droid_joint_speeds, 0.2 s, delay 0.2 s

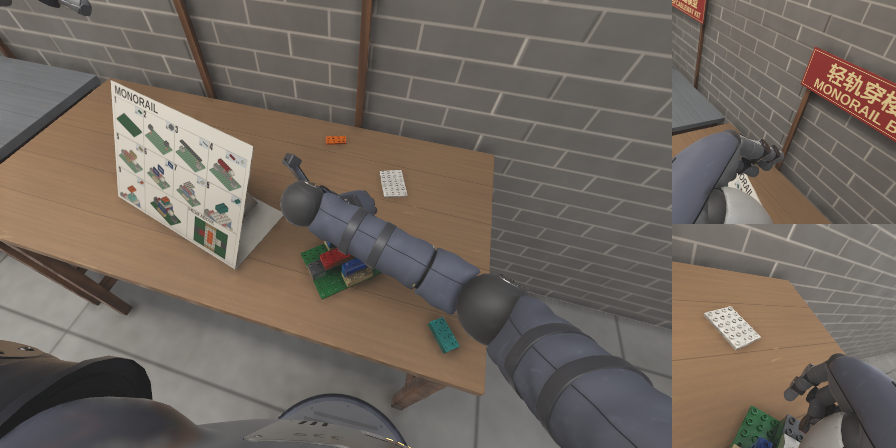R joints 47 -9 -73 73 1 -110 118, 529 71 101, 19 4 -98, 62 -78 9, 49, tips 15 3 124, 15 91 125, 6 44 74, -10 40 66, -22 39 59. L joints 13 79 40 139 67 -94 111, 420 369 560, 73 -39 -56, -52 -85 -8, 96, tips 15 12 123, 21 -106 124, 4 -106 125, -13 -107 122, -28 -104 102. Torso joints 780. Base. Head 13 55. Camera 120 17 680, 55 12 -82, 22 -98 0

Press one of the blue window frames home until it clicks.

[-0.03, 0.01, -0.01, -0.03, -0.02, 0.04, 0.02, 0.49, 0.000, 0.000, 0.000, 0.000, 0.000, 0.000, 0.000, 0.000, 0.000, 0.000, 0.000, 0.000, 0.000, 0.000, 0.000, 0.00, 0.02, 0.00, 0.01, 0.01, 0.00, 0.02, 0.00, 0.000, 0.000, 0.000, 0.000, 0.000, 0.000, 0.000, 0.000, 0.000, 0.000, 0.000, 0.000, 0.000, 0.000, 0.000, 0.000, 0.000, 0.000, 0.00, 0.00, 0.00]
